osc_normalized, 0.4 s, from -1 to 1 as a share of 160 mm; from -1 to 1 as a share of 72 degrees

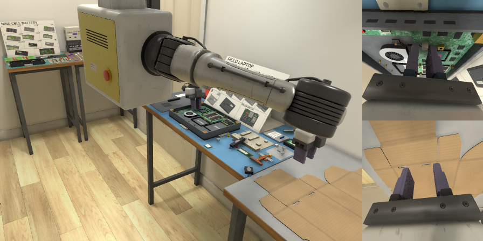R 386 -483 125, 0 0 -100, 100 -5 0, 38. L 486 169 44, -7 -25 -96, 96 -27 0, 17. Base. Camera -433 -840 624, 57 70 -44, 79 -62 3

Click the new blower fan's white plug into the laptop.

[0.000, 0.000, 0.000, 0.000, 0.000, 0.000, 0.19, -0.001, -0.001, -0.003, 0.000, 0.000, 0.000, 0.77, 0.000, 0.000, 0.000]
